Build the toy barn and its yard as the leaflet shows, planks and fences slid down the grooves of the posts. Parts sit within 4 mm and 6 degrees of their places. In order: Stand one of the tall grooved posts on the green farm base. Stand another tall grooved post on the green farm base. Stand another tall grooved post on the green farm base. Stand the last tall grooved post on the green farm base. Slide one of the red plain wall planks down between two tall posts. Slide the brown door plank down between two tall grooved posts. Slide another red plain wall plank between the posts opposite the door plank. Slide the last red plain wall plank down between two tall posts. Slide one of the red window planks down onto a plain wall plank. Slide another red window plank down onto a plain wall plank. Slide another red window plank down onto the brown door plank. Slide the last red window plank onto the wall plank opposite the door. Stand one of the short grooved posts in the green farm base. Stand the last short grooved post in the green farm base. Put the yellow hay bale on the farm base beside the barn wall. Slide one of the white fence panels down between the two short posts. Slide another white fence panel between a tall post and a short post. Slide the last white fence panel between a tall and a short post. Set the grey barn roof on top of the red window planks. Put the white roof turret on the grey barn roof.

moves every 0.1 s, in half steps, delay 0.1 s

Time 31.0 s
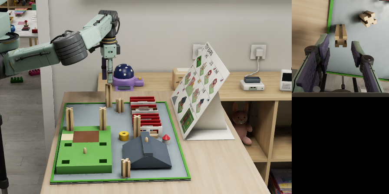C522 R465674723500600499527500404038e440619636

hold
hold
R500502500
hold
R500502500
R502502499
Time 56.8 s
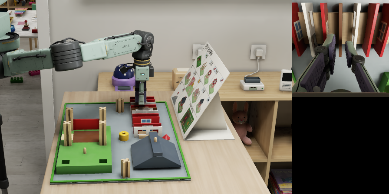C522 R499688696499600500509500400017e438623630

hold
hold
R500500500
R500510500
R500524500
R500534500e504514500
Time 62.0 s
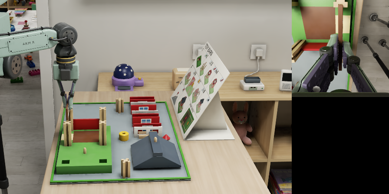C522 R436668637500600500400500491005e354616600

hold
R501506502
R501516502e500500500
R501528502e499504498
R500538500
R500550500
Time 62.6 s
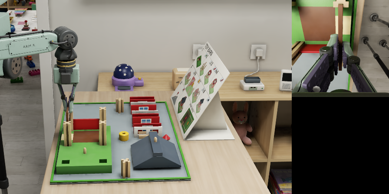C522 R436672637500600500400500491005e354617600

R500558500
R500562500
R500558500
R500548500e501516494
R498532501
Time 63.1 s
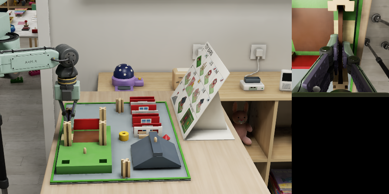C522 R436687637500600500400500491005e355624597

R498516501
hold
hold
R500504500500500500511
hold
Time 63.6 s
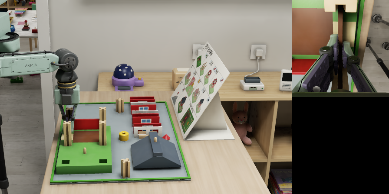C522 R436690637501600500400500491005e355625597

R500502500
hold
hold
hold
R500488500
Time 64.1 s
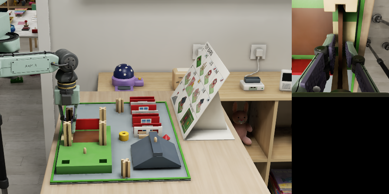C522 R436690637501600500400501491017e355625597

R500466500
R500444500
R500432500
R500424500e499464513
R504414502501498502500e504458514
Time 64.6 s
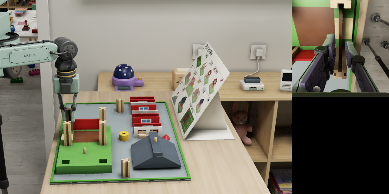C522 R436678637501600500400501491017e354621598

R512412516501492502500e522458512
R526418538500482500500e546462509
R539438558500470500500e571466507
R548474572500464500500
R553504577500460500500
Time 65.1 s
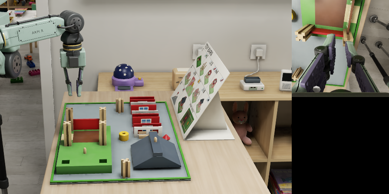C522 R442658646500600500403500475017e362611601

R553518577500460500500e617528497
R555522579500460500500e619536501
R555524579502460499500e607520516
R553522577500462500500
R552522578500462500500
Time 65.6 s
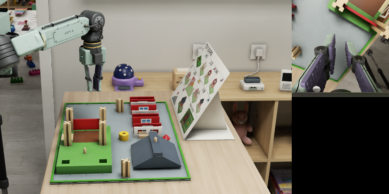C522 R457663667500600500419500442017e392614602

R553522577502460499500
R552522576502460499500
R552522576501462497500
R552524578501460497500e581510553
R552524576502460499500e576512556
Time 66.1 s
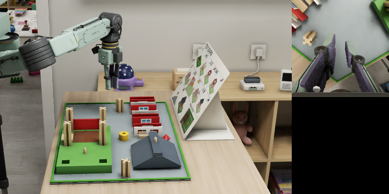C522 R471669688500600500445500417017e418617613

R553522577502462499500e573516560
R555522579502462499500e571520564
R553522577501460497500e563516567
R551522574501460497500
R553522577501460497500
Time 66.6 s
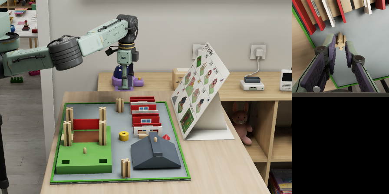C522 R485675709500600500479500402017e437621630

R551530574502462499500
R547546567500466500500
R536556550501476497500e532528551
R518556524501488497500
R505540504
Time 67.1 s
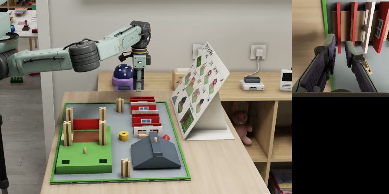C522 R497686726500600500508500400017e450629648

R501518497
hold
hold
hold
hold
R500516500
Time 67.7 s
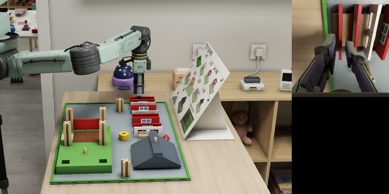C522 R497690726500600500509500400017e451631648

R500532500
R500538500
R498532501
R498518501
R500506500
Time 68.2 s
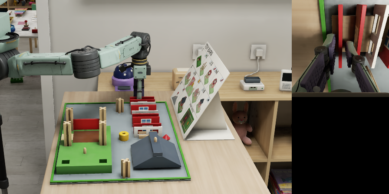C522 R497696726500600500508500400017e451635648

hold
hold
R500500500500500500483
hold
hold
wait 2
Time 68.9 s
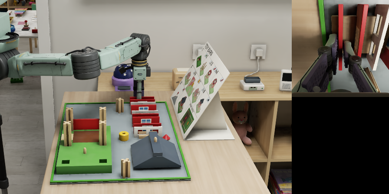C522 R497697726500600500508500400006e451636648

hold
hold
hold
R500488500
R500466500e498476504
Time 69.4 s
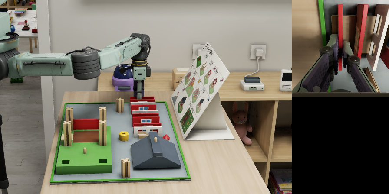C522 R497697726500600500508500400005e451636648

R497442492500504500500e491466494
R493424481500510500500e487462487
R488430463500518500500e477460472
R481454443500528500500
R475468431501536502500
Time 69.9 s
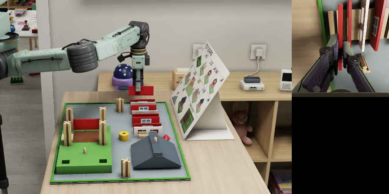C522 R495683722501600500501500400005e448627645

R473474427501538502500
R474476424499540503500e453478440
R474478424498540501500
R475478426498538501500
R475476426498538501500
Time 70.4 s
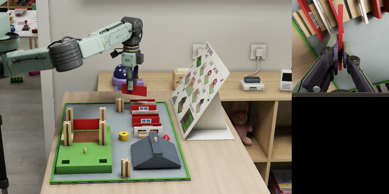C522 R488675703501600500466501406005e436622629

R473476427501538502500e444480452
R473476427501540502500
R474476429500538500500
R476476428498538501500
R475476426498538501500e438480466
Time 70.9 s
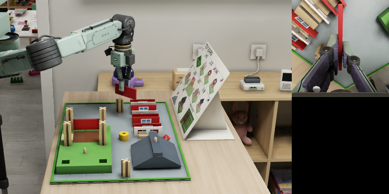C522 R481669683501600501435501424005e421618615

R473476427498538501500
R473476427500538500500
R475476426501538502500
R474476424501538502500e437484478
R475476426498538501500
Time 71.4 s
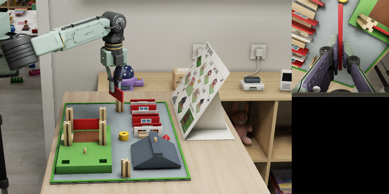C522 R474662663500600500412501452005e404614607

R475478426498538501500
R475478426500538500500
R477496437500534500500
R483530454498524501500e462506488
R491552470498516501500e476514489
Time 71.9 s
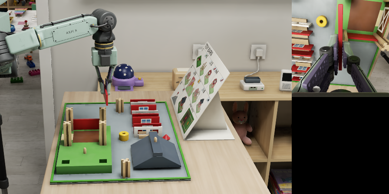C522 R467657644501600501401501485005e388612602

R497550488e492518491
R499534498e498514494
hold
hold
hold
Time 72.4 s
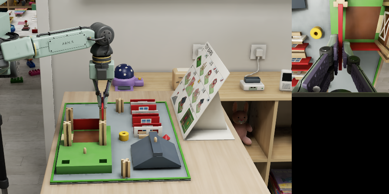C522 R466667640500600500400500492005e385615600

R500500500
R500502500
R500508500
R501516502
R501528502
R500538500
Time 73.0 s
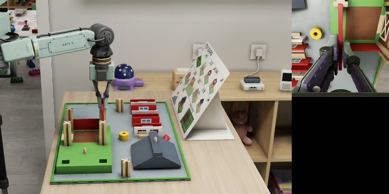C522 R466669640500600500400500492005e385616600

R500550500
R500558500e500522493
R498564501e500522493
R500558500
R500546500
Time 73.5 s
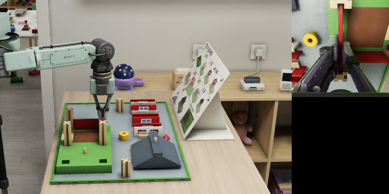C522 R466683640500600500400500491005e386621598

R500534500
R500516500
hold
hold
R500504500500500500511
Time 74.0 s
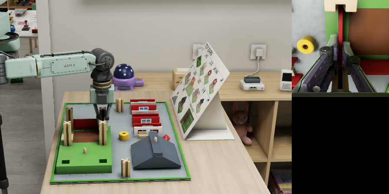C522 R466690640501600500400501492005e386625597

hold
hold
hold
hold
hold
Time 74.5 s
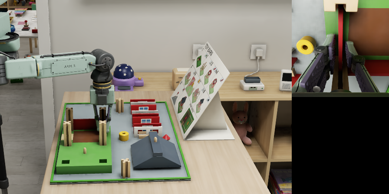C522 R466690640501600500400501492017e386625597

R500488500
R500466500
R500444500
R501426502e497462511
R504414507501494502500e504458514
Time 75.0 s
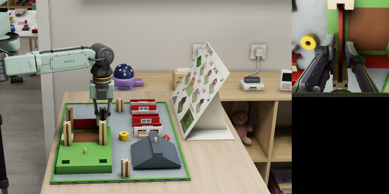C522 R466684640501600500400501492017e386623598

R511406514501484502500e516460518
R519422523500474500500
R526450531500466500500
R530480536500462500500
R531496535500462500500
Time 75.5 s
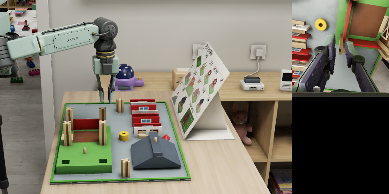C522 R470663645500600500403500474017e391614602

R530504536500462500500
R530506536500462500500
R529506534500462500500e543504516
R530506536500462500500
R529506534499462498500
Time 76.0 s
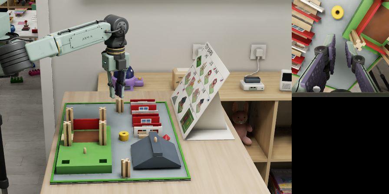C522 R478663654500600500419500442017e403617605

R529506534499462498500
R531504535500462500500
R530504536500462500500
R529504534500462500500e537506521
R529504534500462500500e535506523
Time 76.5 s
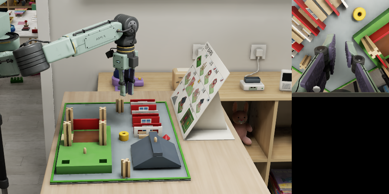C522 R486665664500600500444500417017e415620610

R529504534500464500500e535508523
R530506536502464499500e535510523
R530506536501462497500
R529508534499462498500
R529520534500464500500
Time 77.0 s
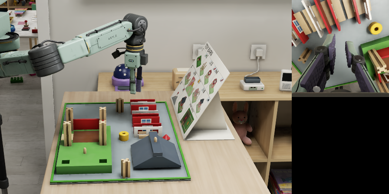C522 R494666673500600500477500403017e425622617

R529540534500464500500
R525564529500468500500e527532516
R517588520500478500500e519540507
R509588511501488497500e511546498
R503570505501494497500e503536493
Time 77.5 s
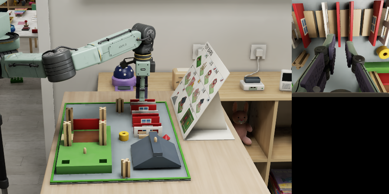C522 R500680681499600500506500400017e433630622

R500542500
hold
R500502500
hold
R500500500
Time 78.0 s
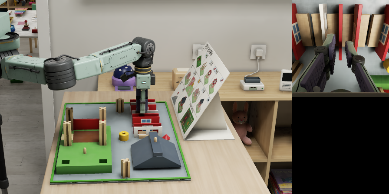C522 R501690681500600500509500400017e433635621

R500508500
R500524500
R498534501
R498534501
R499526498
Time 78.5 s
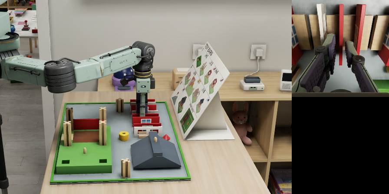C522 R501695682500600500509500400017e434638621

hold
R500502500
hold
hold
R500500500500500500483
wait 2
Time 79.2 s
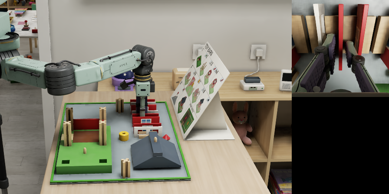C522 R501697681500600500509500400017e434639620

hold
hold
hold
hold
hold
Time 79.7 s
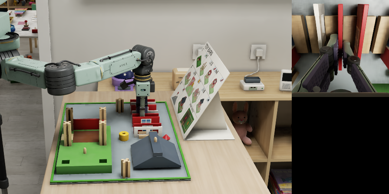C522 R501697681500600500509500400005e434639620

R500488500
R500466500e499478503
R499444498e498466504
R497426495e495460503
R488416484e484458493
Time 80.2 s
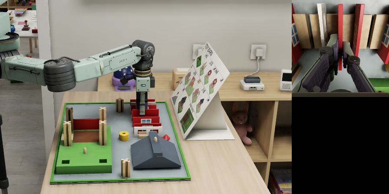C522 R500691681501600500509500400005e433636621

R471416466
R455426448
R443448432
R437464422e424486446
R435474420e420492449
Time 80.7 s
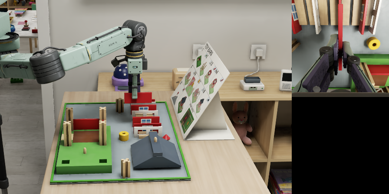C522 R491671671501600500509500400005e423627613

R432474418e412490451
R430476419e404470461
R433476419e402468467
R433476419e406486471
R433476419e410502474
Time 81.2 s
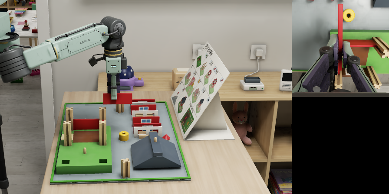C522 R473664649501600500509500400005e398622602

R432476418e404486483
R433476419e400474492
R433476419e405484496
R442498430e423508494
R458532448
